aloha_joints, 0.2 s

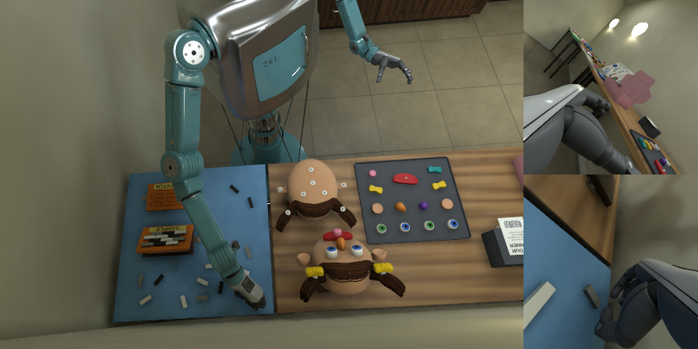R joints 34 39 -26 48 49 -30 -42, 565 -519 20, 17 -42 -89, 93 37 0, 9, tips 17 30 106, 18 65 108, 6 44 74. L joints -36 41 -7 83 38 47 92, 302 410 79, 77 -63 0, -63 -77 2, 96, tips 15 12 123, 21 -106 124, 4 -106 125. Torso joints 437. Base. Camera 648 -445 1114, -33 20 -92, 63 77 -6
[-0.626, 0.711, -0.115, 1.445, 0.668, 0.827, 1.614, 1.00, 0.015, 0.012, 0.123, 0.021, -0.106, 0.124, 0.004, -0.106, 0.125, 0.595, 0.680, -0.446, 0.836, 0.849, -0.523, -0.737, 0.10, 0.017, 0.030, 0.106, 0.018, 0.065, 0.108, 0.006, 0.044, 0.074, 0.437, 0.000, 0.000, 0.000]

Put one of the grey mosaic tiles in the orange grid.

[-0.626, 0.711, -0.115, 1.445, 0.668, 0.827, 1.614, 1.00, 0.015, 0.012, 0.123, 0.021, -0.106, 0.124, 0.004, -0.106, 0.125, 0.594, 0.664, -0.450, 0.804, 0.862, -0.496, -0.760, 0.10, 0.017, 0.030, 0.106, 0.018, 0.064, 0.108, 0.006, 0.044, 0.073, 0.437, 0.000, 0.000, 0.000]
